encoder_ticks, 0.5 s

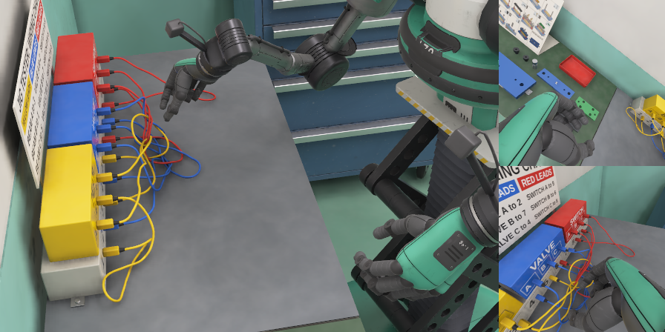R joints 19 21 -15 121 -18 -114 118, 489 -298 190, 58 2 -82, -18 -97 -15, 22, tips 15 21 124, 15 73 125, 6 44 74, -10 40 66, -21 39 60. L joints 53 112 -52 127 119 -35 63, 422 304 318, 14 -81 -57, -81 -42 40, 25, tips 15 -26 124, 21 -67 126, 4 -67 125, -12 -68 122, -27 -69 109. Torso joints 273. Base. Camera 805 795 939, -32 -71 -62, -90 43 -3
2270,2289,1878,3427,1846,747,3394,22,15,21,124,15,73,125,6,44,74,-10,40,66,-21,39,60,2650,3322,1453,3489,3397,1647,2767,25,15,-26,124,21,-67,126,4,-67,125,-12,-68,122,-27,-69,109,273,0,0,2048

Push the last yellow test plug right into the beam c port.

2093,2407,2068,3612,1922,776,3269,22,15,21,125,15,72,126,6,44,74,-10,40,66,-21,39,60,2650,3323,1454,3489,3397,1646,2767,26,15,-26,124,21,-66,126,4,-67,125,-12,-68,122,-27,-70,109,272,0,0,2048
